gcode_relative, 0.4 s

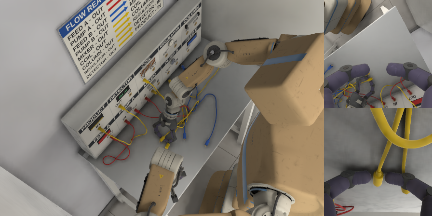R 468 -61 1, 15 43 -89, -94 33 0, 18, tips 0 -17 130, 0 17 130. L 334 181 231, 9 -11 -99, 77 64 0, 22, tips 0 20 130, 0 -19 131. Base. Camera 134 492 1390, 25 -44 -86, -93 -35 -9

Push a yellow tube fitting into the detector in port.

T1 G91 G1 X0.0 Y0.0 Z0.0 A0.0 B0.0 C0.0 S11.7
T1 M100 (thumb) 0.0 4.8 -0.6
T1 M100 (index) 0.0 -4.0 -0.5
T2 G91 G1 X0.0 Y0.0 Z0.0 A0.0 B0.0 C0.0 S22.1
